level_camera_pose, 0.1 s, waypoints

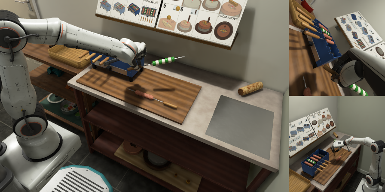R -22 633 964, 30 91 29, -10 -27 96, 10, tips 22 48 177, 33 79 178, 10 80 178, -14 61 79, -31 59 72. Base. Camera 1678, 2 66 75, 100 -3 0
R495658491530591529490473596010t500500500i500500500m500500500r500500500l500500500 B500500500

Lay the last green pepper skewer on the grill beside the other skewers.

R481652494525591534460478589000t504535486i497484494m498483491l501500501
